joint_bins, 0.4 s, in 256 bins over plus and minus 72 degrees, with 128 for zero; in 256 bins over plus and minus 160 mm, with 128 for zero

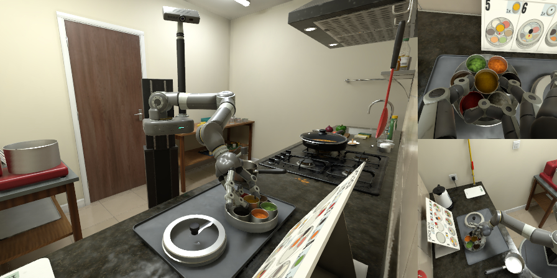R joints -62 88 -74 103 119 71 -16, 766 181 71, 65 28 -70, 41 -91 3, 49, tips 0 -39 176, 30 126 155, 0 33 178, -30 -25 119. Torso joints 847. Camera 1299 -174 419, -91 35 -22, 36 93 0

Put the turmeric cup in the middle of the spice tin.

128 128 128 128 128 128 128 129 128 110 129 128 128 128 128 147 130 128 128 128 128
